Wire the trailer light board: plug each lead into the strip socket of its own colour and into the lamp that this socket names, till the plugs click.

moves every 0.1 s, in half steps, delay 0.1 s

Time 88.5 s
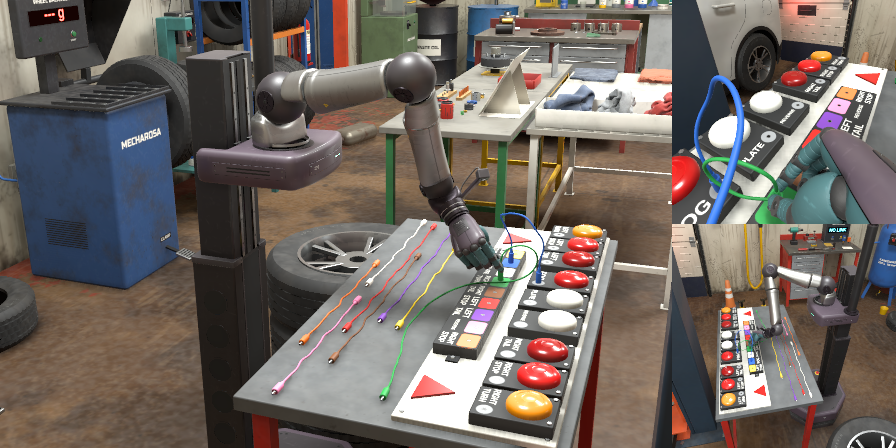C519 R585673674562578492488499401000t516537624i516555626m506544570r490540562l479539556e535566658

R497520504t499508498m500500497r500500497l500500498
R497520504495500503500m500500497r500501498l500500498
R496518502l500501499
Rm500500499r500502500
Rm500500501
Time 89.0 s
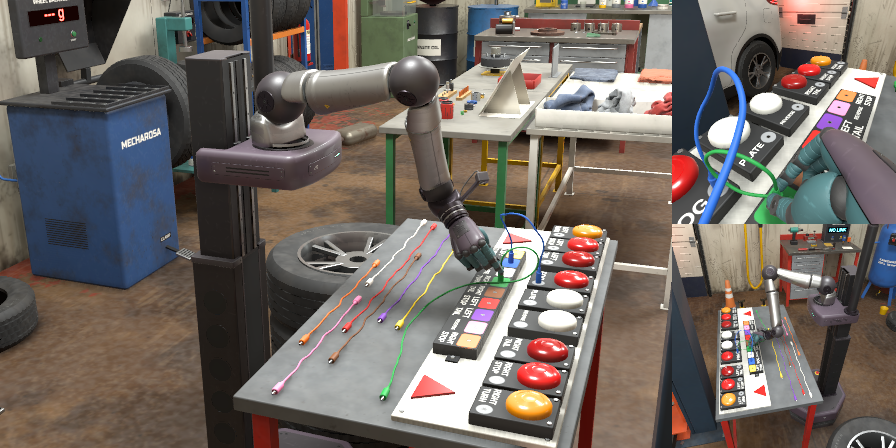C519 R585674674561578489488495401000t518537624i516555625m506544566r490541559l478540554e536568659

Rl500500501
R498516501501500502500r500500501
Rm500500501
R498514501t499506498i501494498
R498504501504500503500t499502499i500498499
R497494499507500501500t500499500i500501500m500500499r500500499
R497492499509500500500t500496500i500503500m500500499
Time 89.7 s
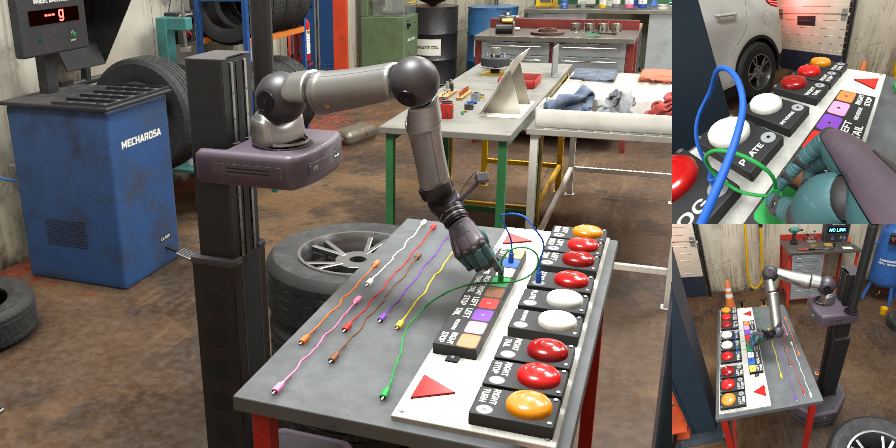C519 R585674674561578489488496401000t518537624i516556625m506544568r490542560l478540555e536567659

R497494499509500500500t500495500i499505500
R497496499506500499500t498490500i498510500m500500502r500500502l500500502
R494494501t498494500m500500505r500500503l501499503
R481486503t498496500i499505500m500500505r500500503e489492488
R466472504i500501500m500499504l501499503
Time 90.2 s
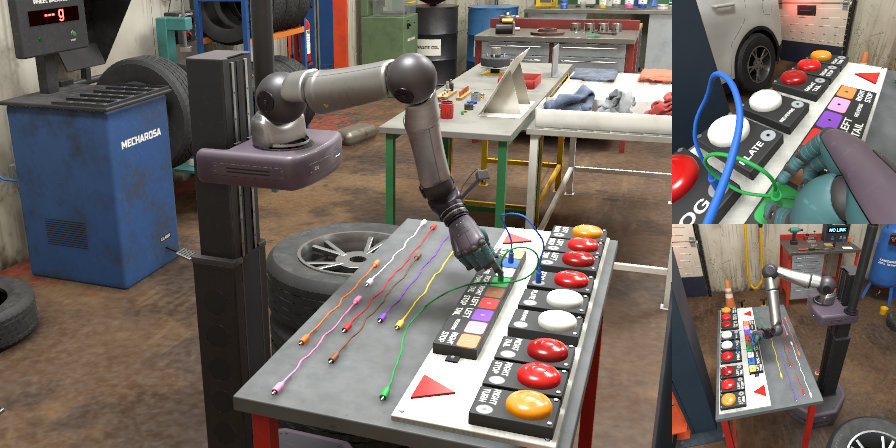C519 R584673675561579492488500401013t516528624i515566625m506544571r490541562l479540557e534565657

R446452505t499500500m500500502r500500502l500500502
R434434507m500500502l500500502
R421428509r500500502
R415432510r500499501
R418448511r500499501
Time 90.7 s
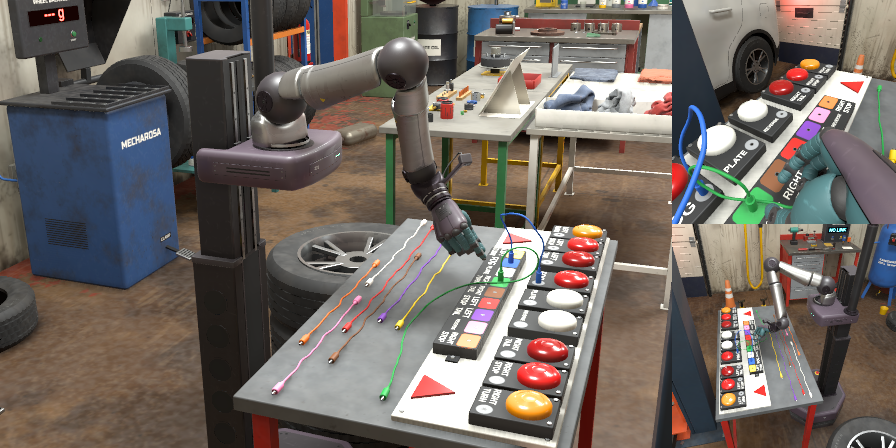C519 R572662676561579493488500401013t515528624i515567625m506543574r490541565l479539560e528555654

R430464509
R452480507
Rr500500501
hold
hold
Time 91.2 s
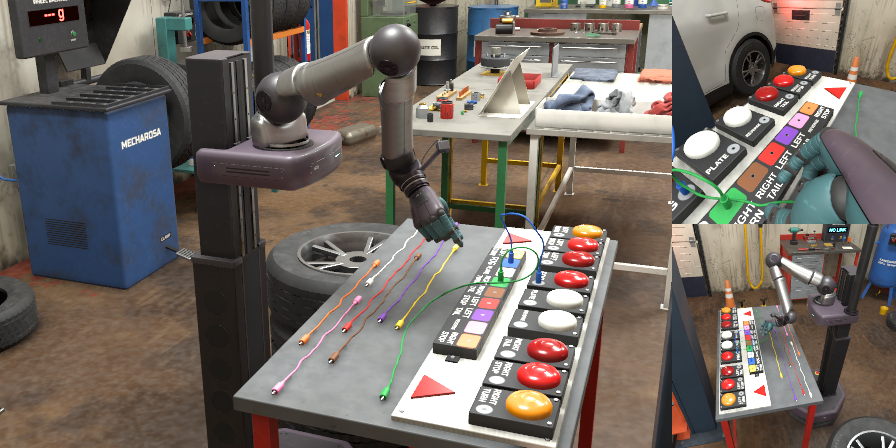C519 R563657677561579493488500401012t515528624i515566625m506543574r490540566l479539560e526551654

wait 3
R498500501
hold
hold
R490500489496494506500
R484498477491490513500e486484494
R475498459484484522500
R469498444479478529500
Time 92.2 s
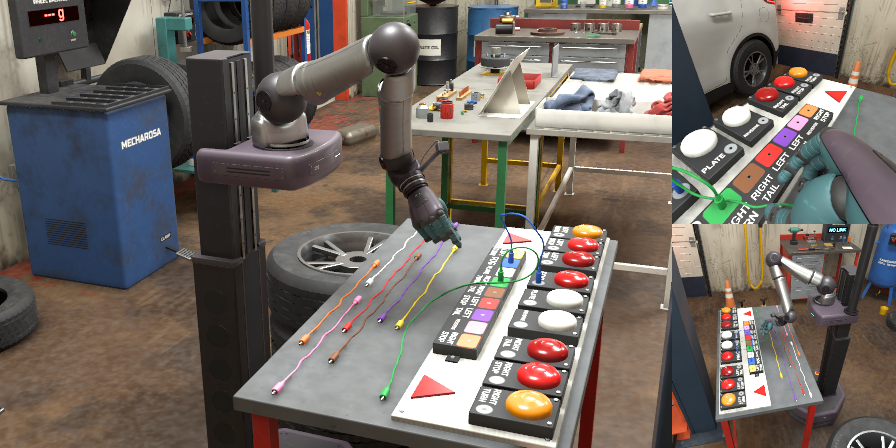C519 R561657675557582492493495400012t515528624i515566625m506543574r490540566l479539560e525549653

R465500431474474533500
R460502417473474536500
R454506406473474536500
R452508397473474536500e461464489
R449510387473474536500e458470483
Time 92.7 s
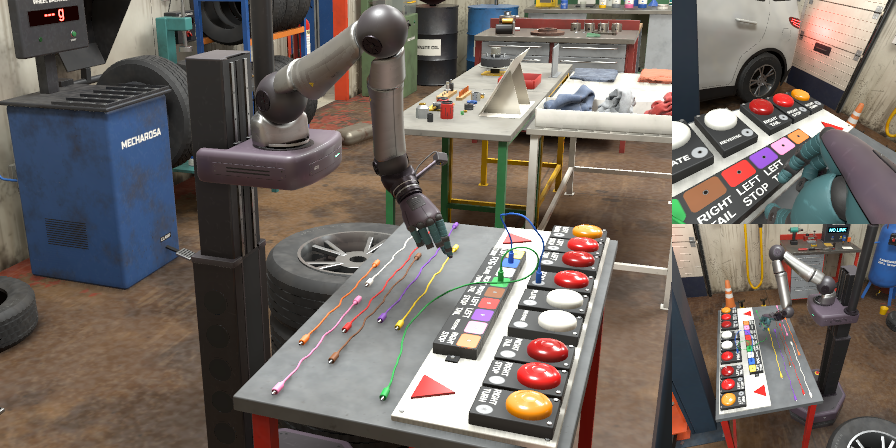C519 R553658658538591485514479403012t515528624i515566625m506543574r490540566l479539560e518541653

R447512379473474536500
R444514373473474536500
R445516371473474536500
R444518369473474536500
R444520369473474536500
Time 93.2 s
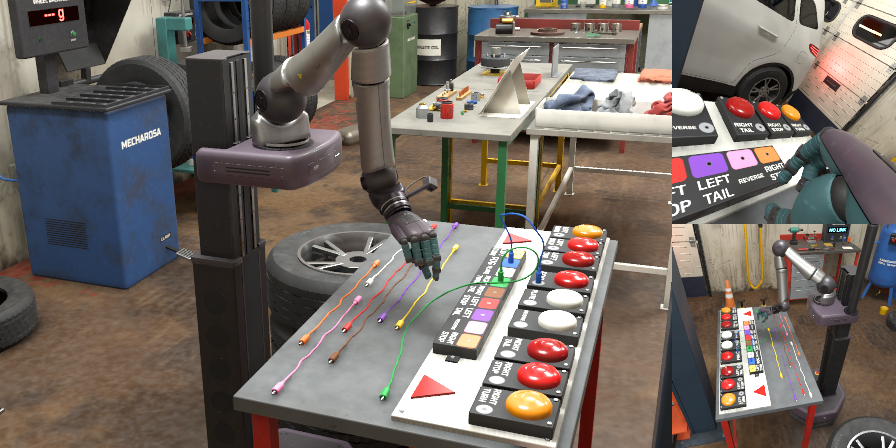C519 R542662632519595474537468413012t515528624i515566625m506543574r490541566l479539560e511537650

R444522369473474534500
R444524369473474534500e484522472
R444524369473472536500e485528471
R445526371473472536500e490532471
R448526376472472537500e494540471
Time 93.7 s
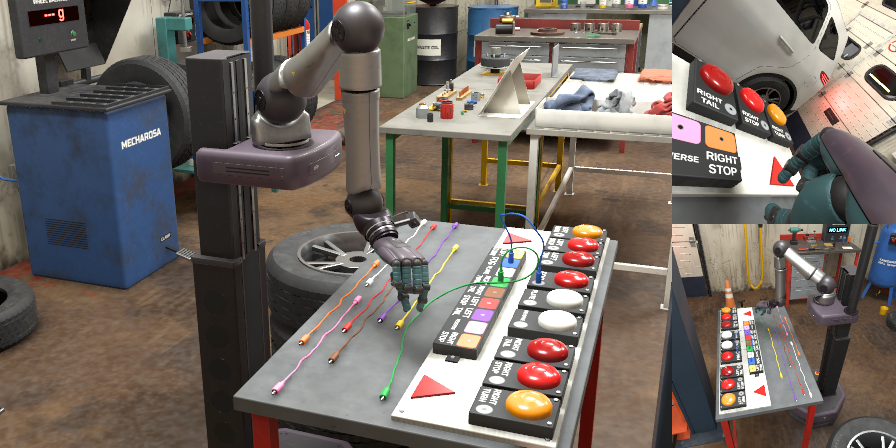C519 R530667605502591458561466429012t515528624i515566625m506543574r490541566l479539560e508541645

R452528383472474537500
R455530390472474537500
R460530399473474534500
R463530409473474534500
R466532421473474536500
